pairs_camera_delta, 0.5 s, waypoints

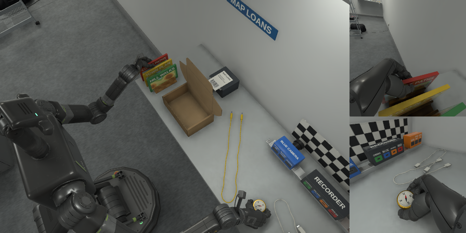R 358 381 1089, 42 -11 90, 84 43 -33, 36, tips 15 11 125, 15 80 125, 6 44 74, -10 40 66, -21 39 60. L -127 -290 1416, 70 1 71, 47 75 -47, 9, tips 15 -33 125, 21 -56 126, 4 -56 126, -12 -56 122, -28 -56 109. Base. Camera 1185, -10 -48 -87

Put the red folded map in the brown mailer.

R: position x=-3 y=-11 z=-18 grip=-19 thumb thumb_x=+1 thumb_y=+17 thumb_z=-2 index index_x=+2 index_y=-19 index_z=-3 middle middle_x=+0 middle_y=+0 middle_z=-3 ring ring_x=+0 ring_y=+0 ring_z=-2 little little_x=+0 little_y=+0 little_z=-2 | L: position x=-2 y=-11 z=-20 rotation rx=+0.0 ry=+0.8 rz=+0.1 grip=-9 thumb thumb_x=+3 thumb_y=-34 thumb_z=-15 index index_x=-1 index_y=+18 index_z=-8 middle middle_x=+0 middle_y=+6 middle_z=-3 ring ring_x=+1 ring_y=+8 ring_z=-2 little little_x=+1 little_y=+5 little_z=-1 | base forward=+0 left=+0 turn_left=+0.0
